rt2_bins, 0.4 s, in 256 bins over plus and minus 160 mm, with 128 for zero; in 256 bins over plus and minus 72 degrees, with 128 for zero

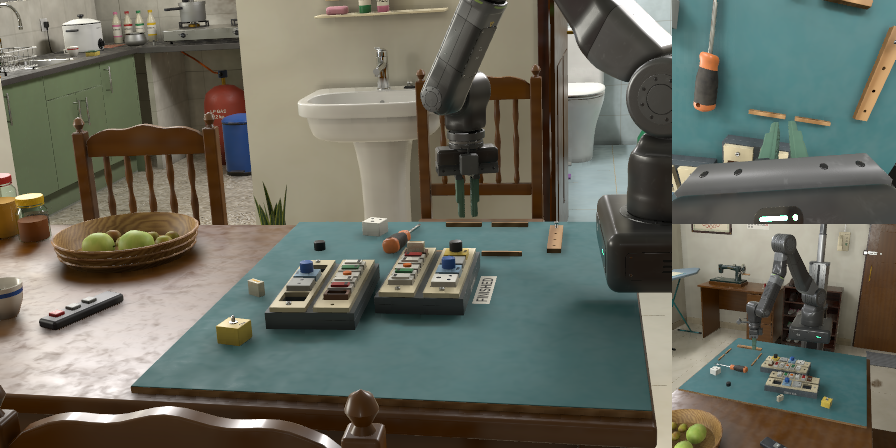R 396 -283 98, 1 0 -100, -98 -20 -1, 12. Base. Camera 270 1503 573, 20 -94 -26, -98 -19 -7

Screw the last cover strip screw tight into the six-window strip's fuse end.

0 77 85 127 128 128 185 226 128 128 128
